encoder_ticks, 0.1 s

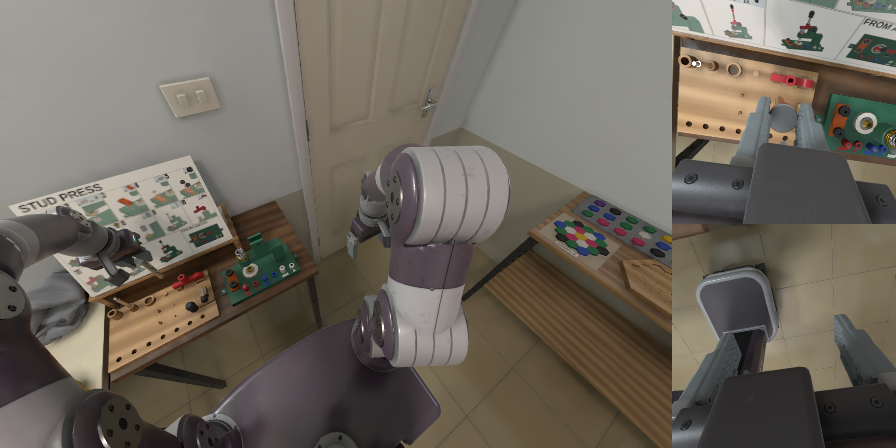R joints 29 -14 29 122 0 44 -29, 276 -308 195, 0 0 -100, 0 -100 0, 94. L joints 8 13 19 91 5 36 -11, 531 245 230, 35 0 -94, 1 -100 0, 27. Torso joints 649. Base. Camera 7 -40 740, 54 -33 -77, -52 -86 0
2378,1886,2374,3435,2047,2546,1718,94,2141,2201,2267,3083,2100,2460,1925,27,649,0,0,2048

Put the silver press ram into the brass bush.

2379,1886,2374,3435,2048,2545,1717,94,2062,2173,2268,3107,2092,2466,1947,18,649,0,0,2048
